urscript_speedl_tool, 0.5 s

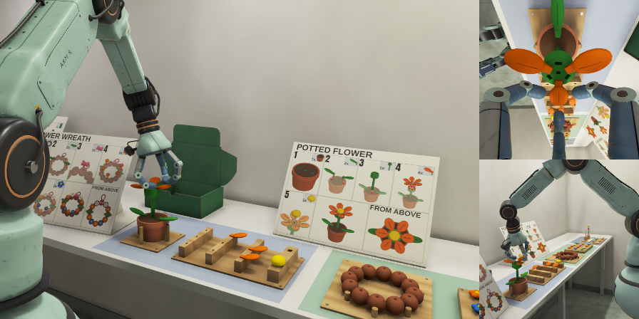R -197 295 1006, 28 95 -12, 81 -17 56, 44, tips 0 -30 133, 26 15 133, -26 15 133. Base. Camera 457, 1 21 98, 100 -3 0

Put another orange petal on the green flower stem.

speedl(in_tool([-0.115, 0.128, 0.047, -0.09, 0.46, 0.05]), a=5)
rq_move(176)
set_thumb([0.000, 0.000, 0.000])
set_index([0.000, 0.000, 0.000])
set_middle([0.000, 0.000, 0.000])
set_base([0.000, 0.000, 0.000])
